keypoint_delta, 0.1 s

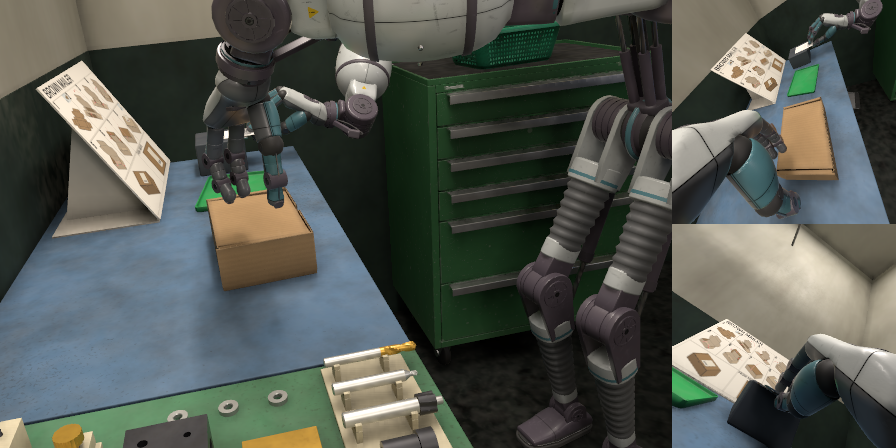R -213 312 1388, -88 44 -17, -42 -90 -10, 1, tips 21 46 154, 30 67 155, 6 67 155. L -129 249 752, 7 99 -8, 65 -10 -75, 69, tips 22 -13 153, 29 -102 154, 6 -102 154. Base. Camera 1243, -3 38 92, 100 9 0

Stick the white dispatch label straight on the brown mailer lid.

R499501500498495499502503500t501509496i499490497m501494498 L500500500503499497497500503t500500500m500499500 B500500500
